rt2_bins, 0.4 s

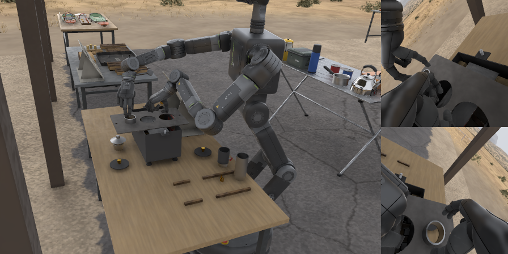R 572 2 242, 0 0 -100, 17 99 0, 72, tips 15 3 124, 24 90 125, 6 90 125, -10 41 66, -21 39 60. L 440 -34 209, 0 0 -100, -99 11 0, 23, tips 17 -20 106, 17 -73 107, 6 -44 75, -10 -40 66, -21 -39 59. Base. Camera 484 1430 883, -13 -88 -45, -99 12 4

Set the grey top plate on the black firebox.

0 128 128 106 128 128 128 64 128 128 128 128 128 128 128 128 128 128 128 128 128 128 128 127 129 106 128 128 126 193 128 128 128 128 128 128 128 128 128 128 128 128 128 128 128 128 128 128
